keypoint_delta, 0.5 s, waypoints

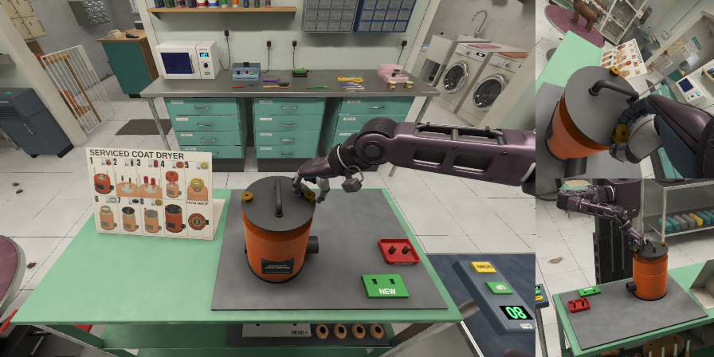R 99 369 356, 1 100 0, -83 1 56, 34, tips 12 16 104, 20 62 106, 5 63 106, -8 34 56, -18 33 50. Base. Camera 653, 0 66 75, 100 0 0

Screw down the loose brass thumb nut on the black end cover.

R501501501479500539518500458t501511499i499491499m500491498r500500499l500500500 B500500500
